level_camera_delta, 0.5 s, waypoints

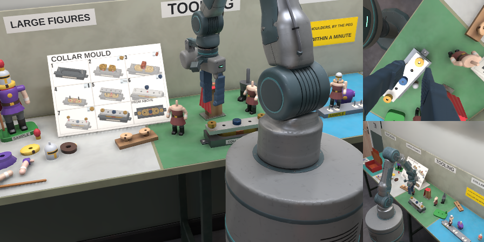R 63 537 1217, 0 100 0, -60 0 80, 38. Base. Camera 691, -2 45 89, 100 5 0

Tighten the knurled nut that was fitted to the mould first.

done
